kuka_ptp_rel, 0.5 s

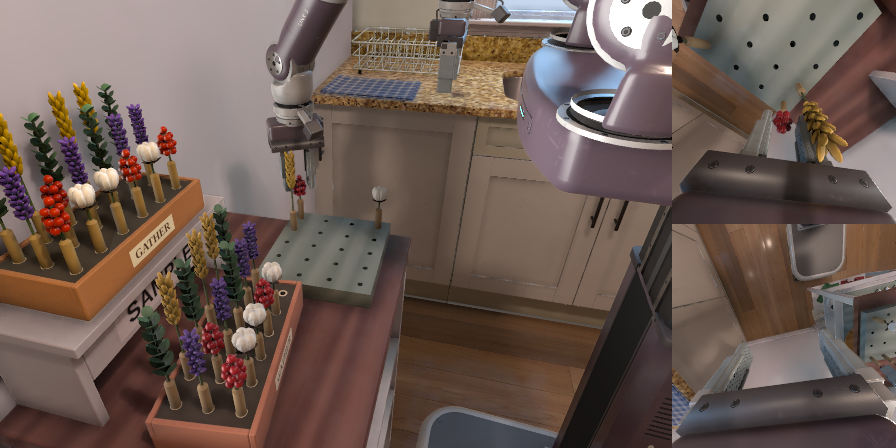R joints 27 2 37 123 0 18 -27, 285 -301 247, 0 0 -100, 0 100 0, 94. L joints -24 60 21 60 0 39 -33, 513 -17 113, -1 0 -100, 84 55 -1, 34. Torso joints 914. Base. Camera 196 694 511, 27 -80 -54, -95 -32 -1

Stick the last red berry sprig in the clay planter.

L: PTP_REL {A1 0.02, A2 0.20, A3 -0.10, A4 -0.17, A5 -0.04, A6 0.18, A7 0.01}
L: GRIP(20.5)
